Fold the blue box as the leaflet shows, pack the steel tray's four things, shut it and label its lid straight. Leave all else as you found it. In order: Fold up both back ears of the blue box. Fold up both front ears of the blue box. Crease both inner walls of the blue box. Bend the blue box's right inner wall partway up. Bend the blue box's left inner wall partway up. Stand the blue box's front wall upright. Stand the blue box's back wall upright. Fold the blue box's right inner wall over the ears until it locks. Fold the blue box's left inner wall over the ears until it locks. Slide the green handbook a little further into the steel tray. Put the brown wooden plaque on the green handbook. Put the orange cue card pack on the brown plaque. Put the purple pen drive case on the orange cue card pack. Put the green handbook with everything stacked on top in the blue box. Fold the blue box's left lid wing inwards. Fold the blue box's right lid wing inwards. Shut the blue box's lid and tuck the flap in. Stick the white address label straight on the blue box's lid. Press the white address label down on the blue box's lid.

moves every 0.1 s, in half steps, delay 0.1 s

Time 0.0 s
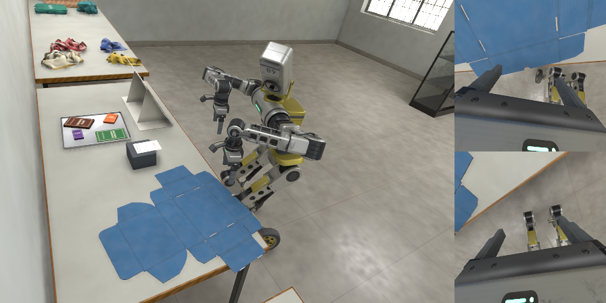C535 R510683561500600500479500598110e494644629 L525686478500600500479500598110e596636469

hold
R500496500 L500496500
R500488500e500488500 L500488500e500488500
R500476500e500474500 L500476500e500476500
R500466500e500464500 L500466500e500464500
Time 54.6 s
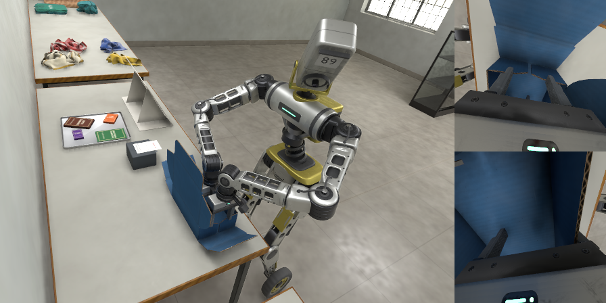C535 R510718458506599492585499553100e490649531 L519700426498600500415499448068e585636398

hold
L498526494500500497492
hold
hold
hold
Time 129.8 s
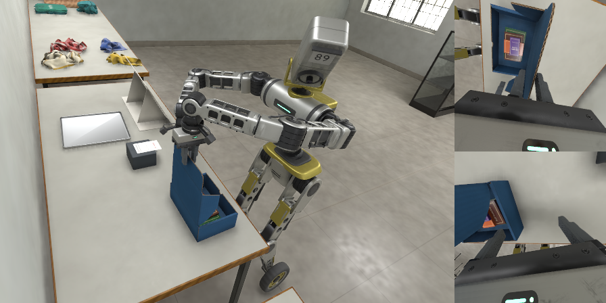C535 R479690496512597481449523583110e480630578 L486649442499600499415499447022e557601428

R497566474 L495494491500496500500
R498546491 L499498498500498500488
R499534498
R498530501 L501500502500500503500
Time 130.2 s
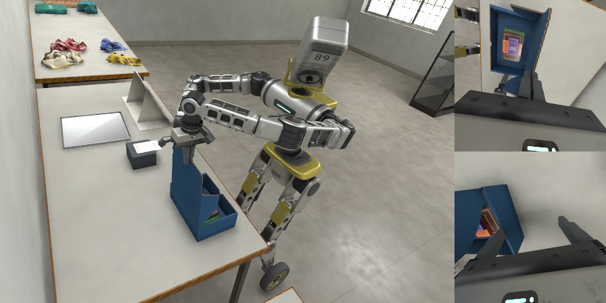C535 R478702491512598482447522582110e479636572 L485648440498600499416498446002e557600429

R498530501 L505502503491500515500
L512504509483498526500
R498528504508500504500 L518506514477498536500
L521508514472498542500
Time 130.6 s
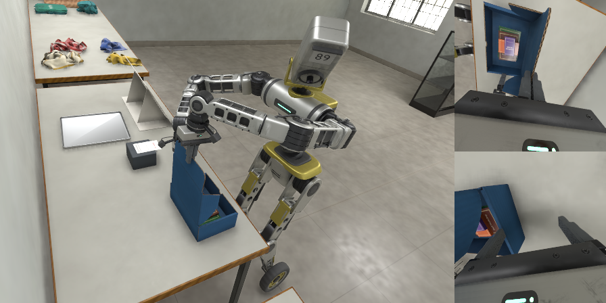C535 R479703491514596477447526581110e480637573 L487648442488599492417485446002e562598423

L521512514469498545500
L517514512470498546500
L512516509468498546500
L511518507468498546500
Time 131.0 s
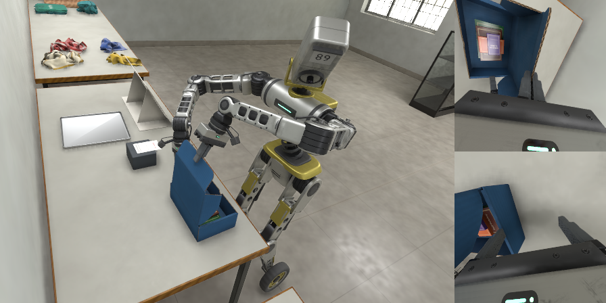C535 R478703491514596477447527580110e480637574 L493650446453583470431444455002e573593415

L508522504468498546500
L505522503469498545500
L502514503480498529514
L496492498502498493500
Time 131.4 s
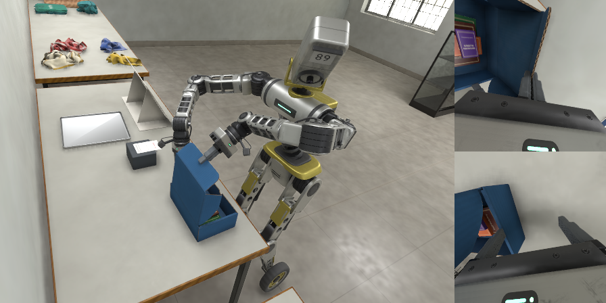C535 R478703491514596477447527580110e480637574 L496653447430556456453417470002e571595416

L492476493520498461500
L488462491530498451503
L485458491532498450513
L480462488532500450500
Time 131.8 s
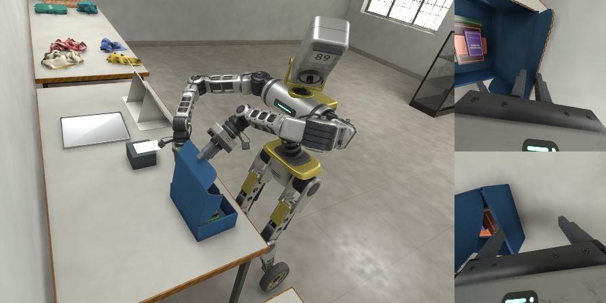C535 R478703491514596477447527580110e480637574 L495648447442572462440430461019e574591416

L474474483531500452520
L465488479531500455500
L460496475528500458521
L464500477521500465500
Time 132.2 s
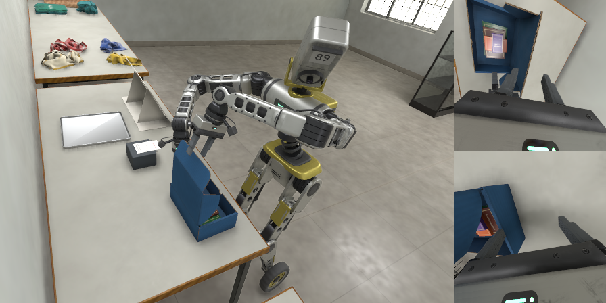C535 R478703491514596477447527580110e480637574 L490641444472594481421466448049e569591420

L472500481516500475500
L475500481514500479500
L475498481514500479500
L483500488509500485500
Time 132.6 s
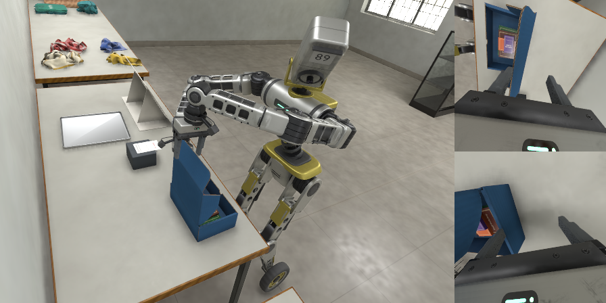C535 R478703491514596477447527580110e480637574 L484641440493600495416492446070e558596430

L492502493503500495500
hold
hold
hold
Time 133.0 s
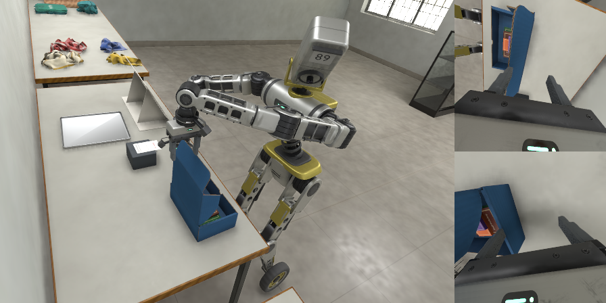C535 R478703491514596477447527580110e480637574 L482640439500600500416500446070e553598436

hold
hold
L493502495
hold
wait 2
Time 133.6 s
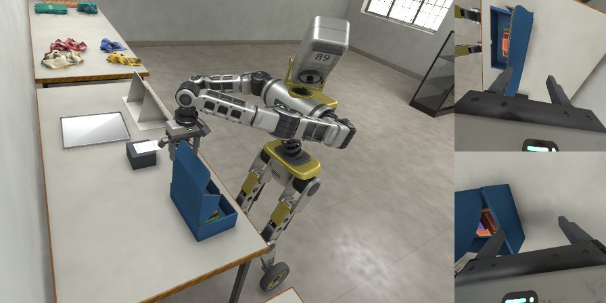C535 R478703491514596477447527580110e480637574 L482640438500600500416500446070e553598437

L507516505
L516528513
L524532517
L530530519
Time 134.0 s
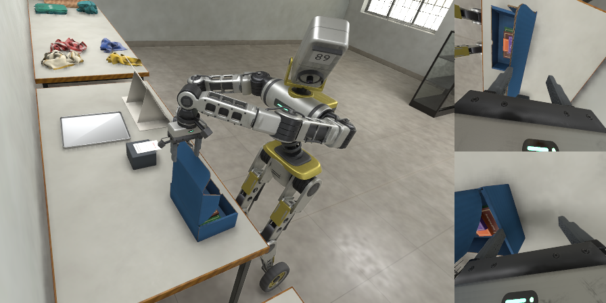C535 R478703491514596477447527580110e480637574 L484643440500600500416500446070e555599433

L532538521
L530546519
L522556515
L513564510
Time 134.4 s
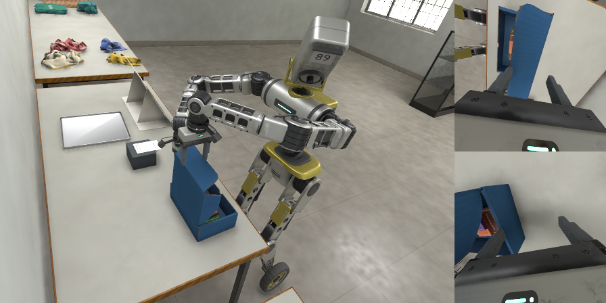C535 R478703491514596477447527580110e480637573 L491650445500600500416500446070e560600425

L505570503498500501500
L504568502498500504497
L517556512496500508500
L536546523493500511487e526496475
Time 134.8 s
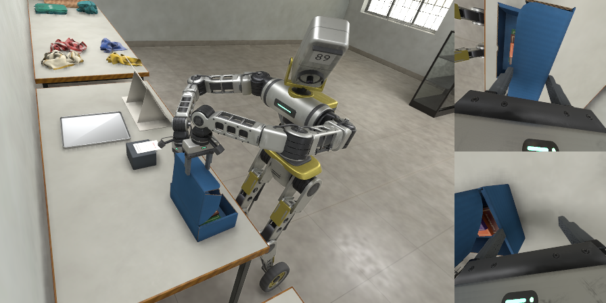C535 R478703491514596477447527580110e480637574 L495664447498600499416498446067e563606420

L542544528491500515500e529490475
L541554526490500516495e523504477
L536558523488500517500e515512483
L530564519488500517500e507510492
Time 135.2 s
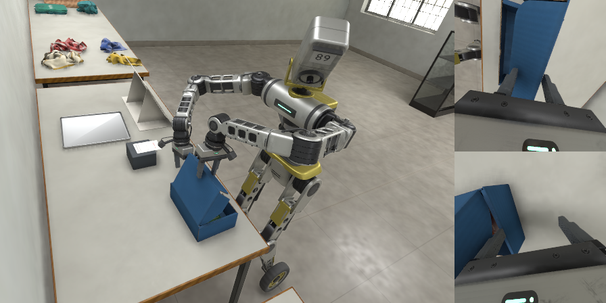C535 R478703491514596477447527580110e480637573 L503671453488599492417486447050e567604416

L527568515488498517500e500514497
L520566510490498516500
L508544504493500511500
hold
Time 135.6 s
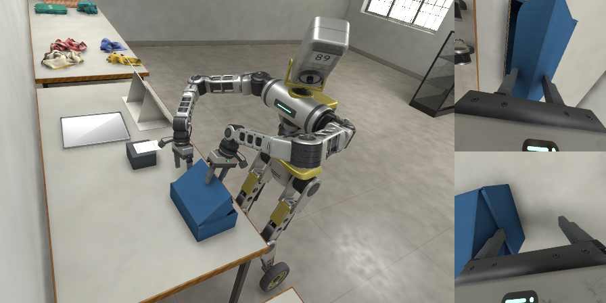C535 R478703491514596477447527580110e480637573 L510683457474595483420469448050e568607415

hold
L492508493
L492510493
L495518494498500501500
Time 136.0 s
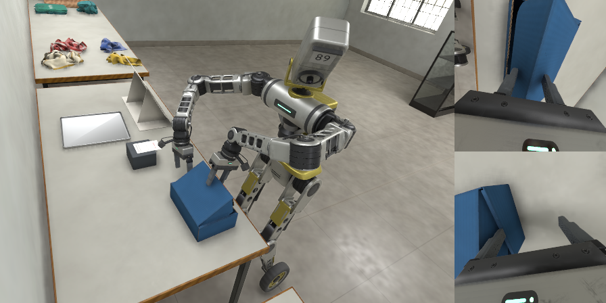C535 R478703491514596477447527580110e480637573 L511685458472594482421467449050e568608415

L496528495497500505500
L500534497495500509500
L503532500495500509500
L503528500495498507500
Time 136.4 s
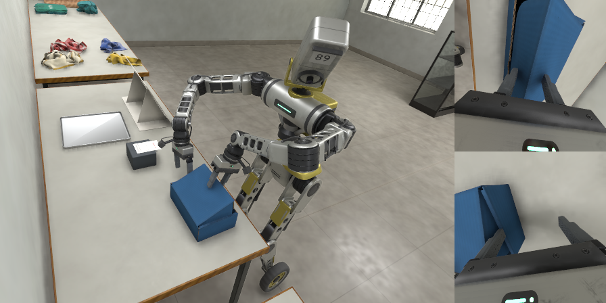C535 R478703491514596477447527580110e480637573 L512689458467592480422461450050e567610415

L504522502495498504505
L517520509
L532520518500500500500
L529530518
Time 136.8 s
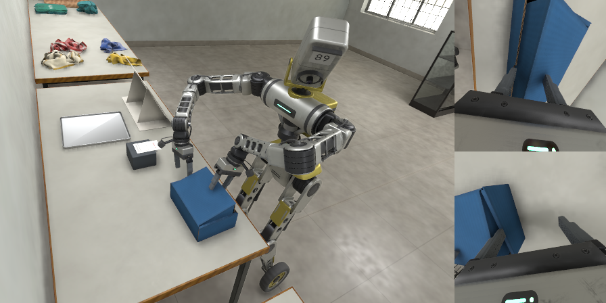C535 R478703491514596477447527580110e480637574 L516694461464590477424457451055e566613416

L519542511
L509548505
L503542500
L499526498
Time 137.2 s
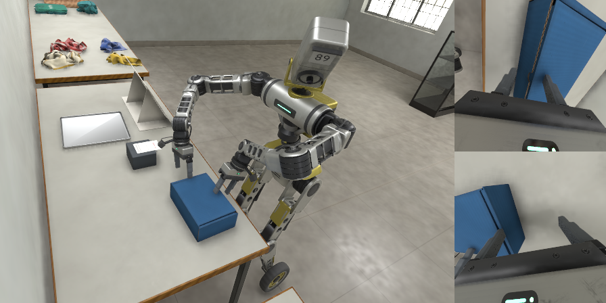C535 R478703491514596477447527580110e480637574 L519702463464590477424457451055e565618416

R499520506 L498504497500500497500
R503496508e499500488 L495468494505500491500e506466495
R506464513e494474499 L487430487510500484496
R502438519 L472418474514500479500
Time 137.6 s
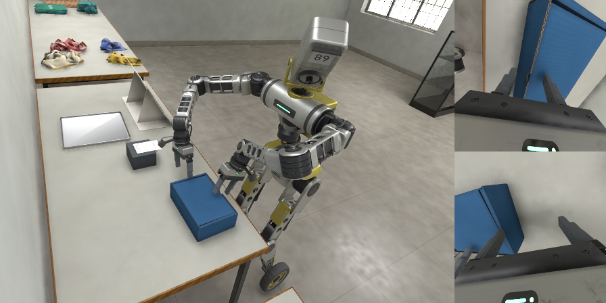C535 R479702492514597480447525581110e480637574 L518698462468592479422462450055e565617416

R490430526502502503481 L458426459516500475484
R482436532 L447434452517500474500
R479438535502500499460 L446438451516500472465
R479438535500500500460 L446440451516500472500
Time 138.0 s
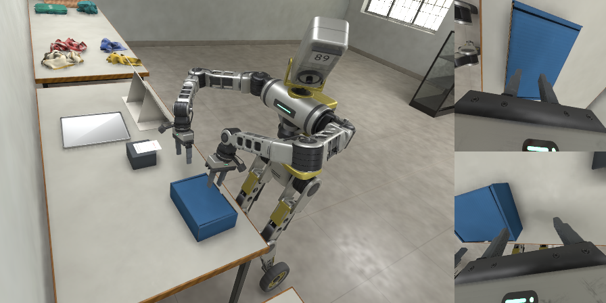C535 R476685498512597481447523582061e480628580 L508680451488599492417486446005e569606414

R479444532500500500481 L450444456516500475500
R488466520 L471466472510502487500
R495488507
L500502497500500500500
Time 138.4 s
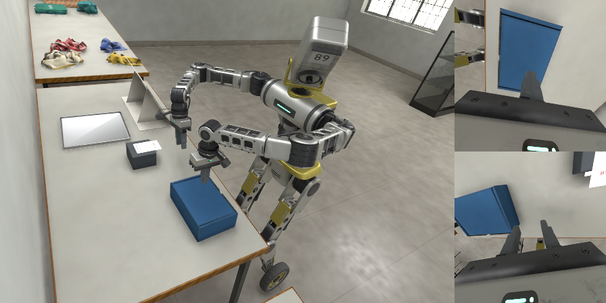C535 R473677503512597481447523582042e481625584 L501672445500600500416500446000e566606416

L500502500
hold
hold
hold
R500502500 L501500502
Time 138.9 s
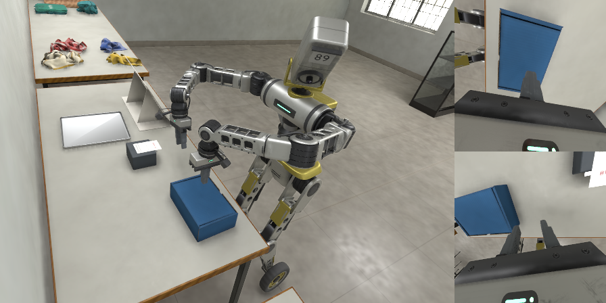C535 R473677503512597481447523582042e481625584 L501672445500600500416500446000e566606416

R500504500 L502500503
hold
L502500499
hold
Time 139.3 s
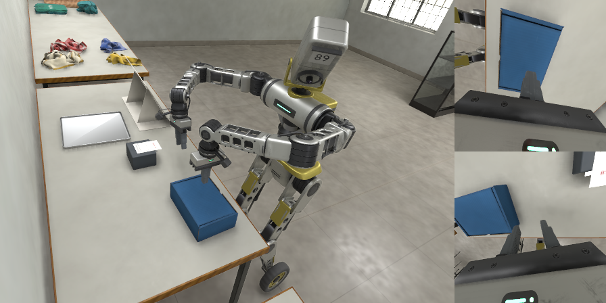C535 R473677503512597481447523582042e481625584 L501672446500600500416500446000e566606416

hold
R484520535487526506500
R471536566470552511500
R470536578461562508500
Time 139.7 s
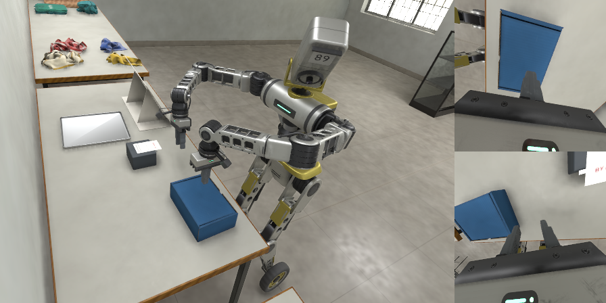C535 R471681508506596473458527587042e482626589 L501672445500600500416500446000e566606416

R474524567458560505500
R475514555455558505500
R473506547451556503500
R469500542448552502500
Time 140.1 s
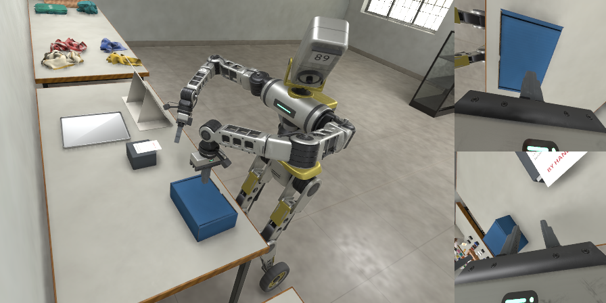C535 R465685521484582445496555584042e499623614 L501672446500600500416500446000e566606416

R463494540446548502500
R458490541442542500500
R450490547440538501500
R449498548444530503500
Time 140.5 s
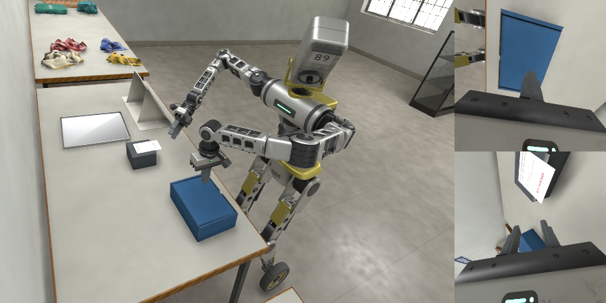C535 R456684531461555426521584551042e510617623 L501672446500600500416500446000e566606416

R453504544447516504500
R464506536454508503500
R482504519473504501500
hold
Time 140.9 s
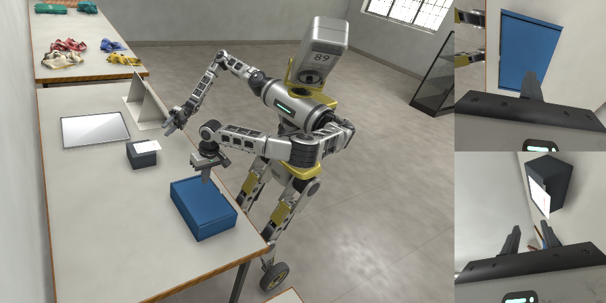C535 R448685540451525416524596515042e508619622 L501672446500600500416500446000e566606416

L500500500
R500498500
R497510500498500501500
R488540494495500507500
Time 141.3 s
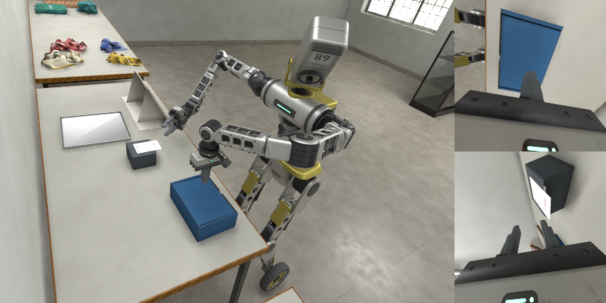C535 R447685540451524416523596514042e508619622 L501672446500600500416500446000e566606416

R482566486494502512490
R480564480496502511500
R481546479496502508488
R483524478497500505500
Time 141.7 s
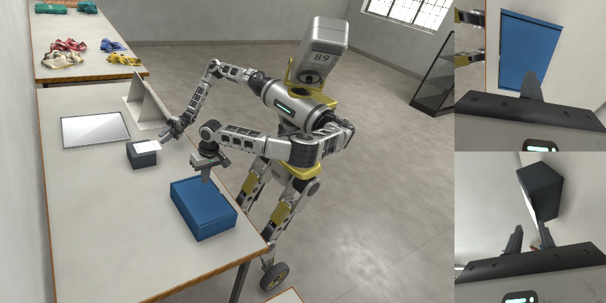C535 R444697537449517416517598510024e502628616 L501672446500600500416500446000e566606416

R484512477498500504500
R483506475
R485506478498500501500
hold
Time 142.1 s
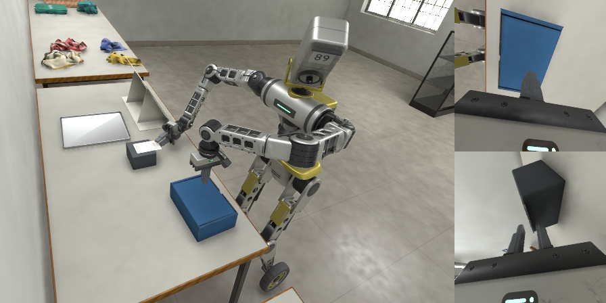C535 R440700532448514416514599508024e498634611 L501672446500600500416500446000e566606416

R500500497500500500497
R500498500500500500496
R500500500
hold
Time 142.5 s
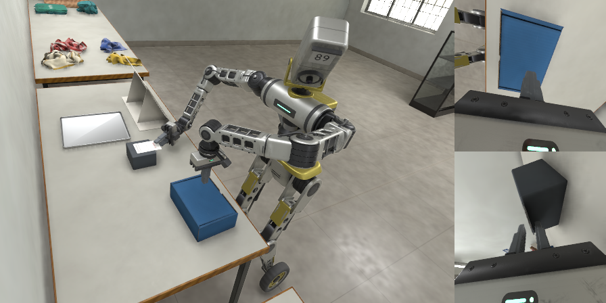C535 R440700531448514416514599508020e497635610 L501672446500600500416500446000e566606416

R500500500500500500480
hold
hold
hold
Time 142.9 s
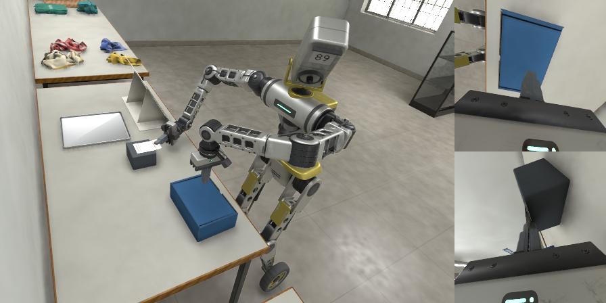C535 R440699531448513415513599507000e497635610 L501672446500600500416500446000e566606416

R500490500509500488500
R499472498514500476500
R496452498514502476500
R498442497512502483500
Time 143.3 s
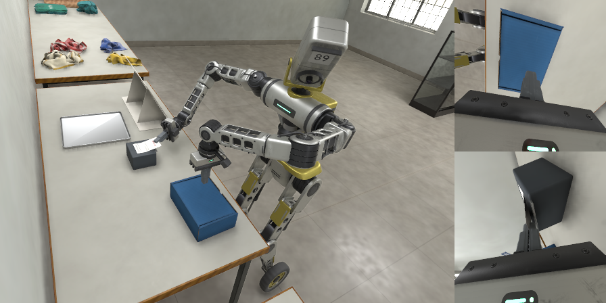C535 R439695530450524417523596514000e499631613 L501672446500600500416500446000e566606416

R502432496505500493500 L499500498
R510428487498498501500
R535448460497498505500
R556472433497498505500
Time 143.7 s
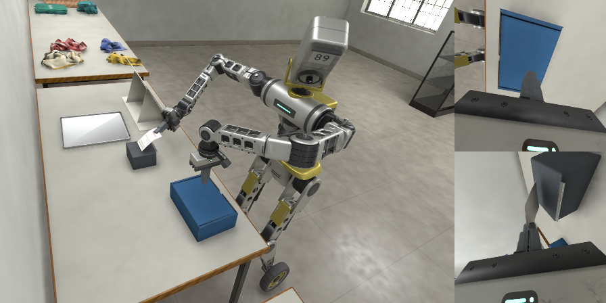C535 R441681528451528418527595516000e504623618 L501672446500600500416500446000e566606416

R569490420497498505500 L497500500
R573496415
R576502415498498504500
R577504416
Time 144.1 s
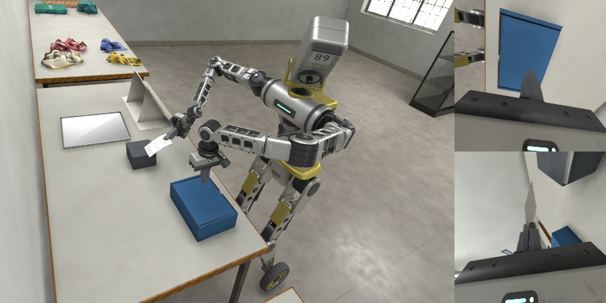C535 R456679510451525416524596514000e501626616 L501672446500600500416500446000e566606416

R575506418
R574504419
R573506422500498503500 L499500498
R575508423
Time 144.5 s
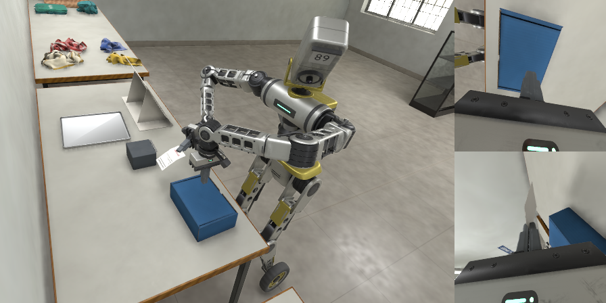C535 R475680490452523416522596514000e492638602 L501672445500600500416500446000e566606416

R574510426e471552421
R574510429500498500500
R574510429 L499500498
R574512429500498500500e488546400
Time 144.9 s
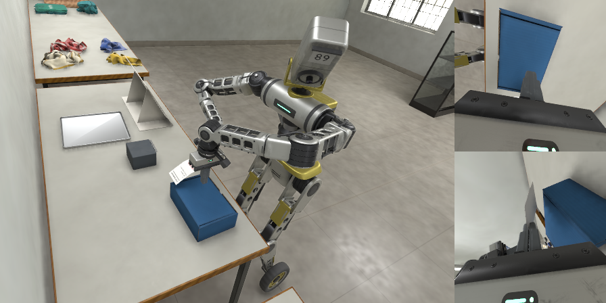C535 R489682476452523415522597514000e488647589 L501672445500600500416500446000e566606416

R574512429e482524384
R571510431500498500500e485508377
R547506453e494504415
R518502484e500500467
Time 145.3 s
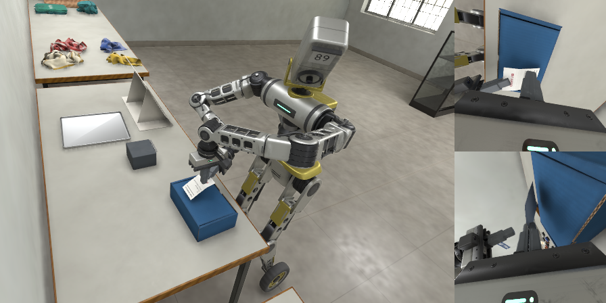C535 R505684461454523414521597514000e485654564 L501672445500600500416500446000e566606417

R503502500
hold
hold
R499502498
R498506497500498500500e495492494
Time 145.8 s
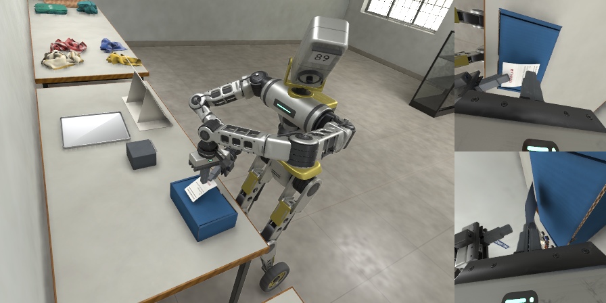C535 R506684461453523415522597514000e485654560 L501672445500600500416500446000e566606417

R500512497e494490489
R502516499e497494490
R501520502e501500494
R502524503
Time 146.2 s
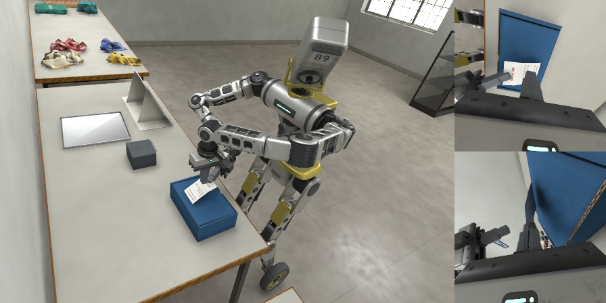C535 R506687460454523414521597515000e485652558 L501672445500600500416500446000e566606417

R505526503
R505528503
R505528503
R505528503500500500510
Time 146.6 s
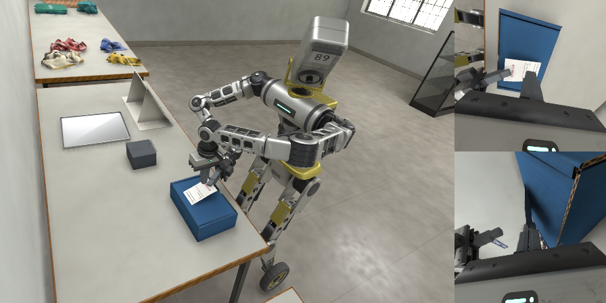C535 R507692461454523414521597514000e486655558 L501672445500600500416500446000e566606416

R504518502500500500508
R501504502500500500504
R500496500
R501498502
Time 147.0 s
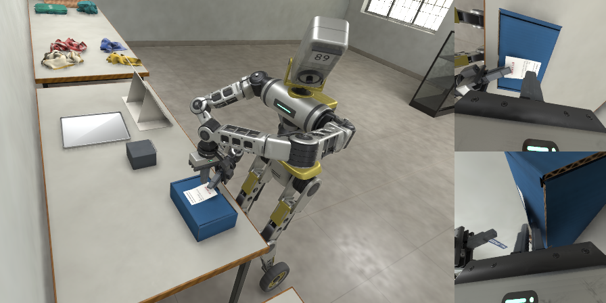C535 R507695461454523414521597514013e487657558 L501672445500600500416500446000e566606416

hold
hold
hold
hold
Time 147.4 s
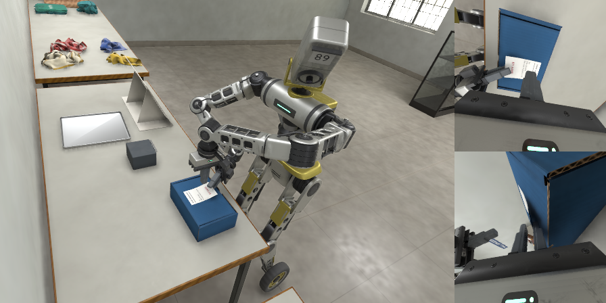C535 R507695462454523414521597514013e487657558 L501672445500600500416500446000e566606416

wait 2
R499498498
hold
R500498500
hold
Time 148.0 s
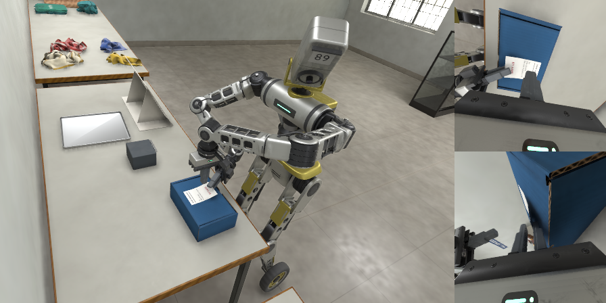C535 R507695461454523414521597514013e487656558 L501672445500600500416500446000e566606417

hold
R510494523 L496522524498500501500
R520488545500500500511 L492546547
R516484566 L494558553497500502500
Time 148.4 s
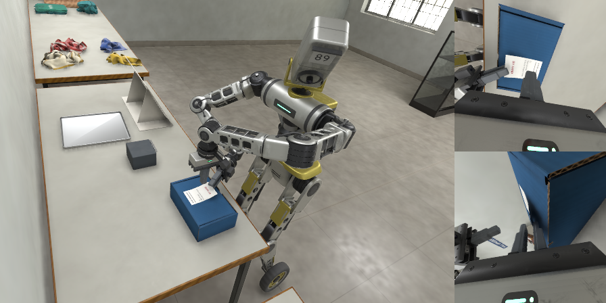C535 R509694465454523414521597514013e487656559 L500676448499600499416499446000e565607417

R507482576500500500516 L495562542498500504500
R497480584 L497568525
R493480582 L499572508
R494488551 L498562501
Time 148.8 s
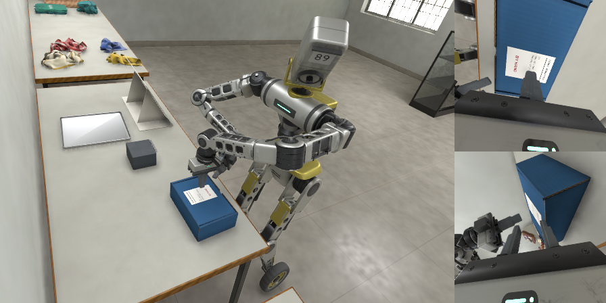C535 R510690482454523414521597515040e486653574 L499690456498600498416497446000e560614421

R498496517 L500548500
L499534498
L502522499
L500510500
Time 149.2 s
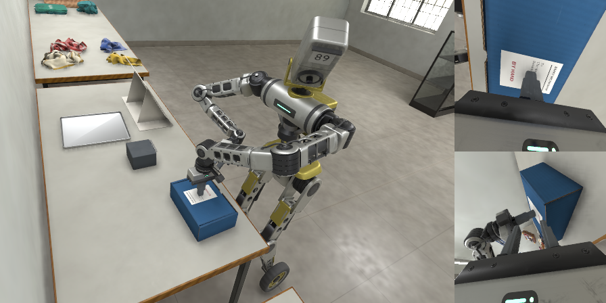C535 R509689486454523414521597515040e487650581 L499699456498600498416497446000e559620423

L502510499500500500540
L502510499500500500540
L503510500502500499540
L507510505500500497512
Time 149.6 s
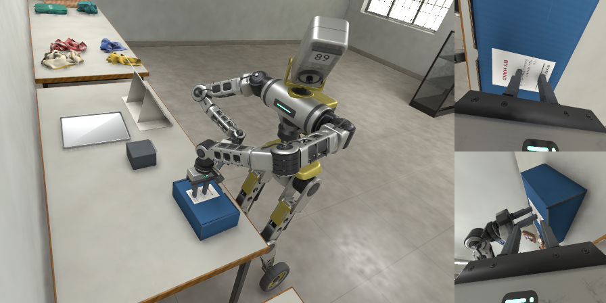C535 R509689486454523414521597514040e487650581 L498699455497600498416496446042e559620423

L505510503500500497518
L505510503
L505510503500500500515
hold
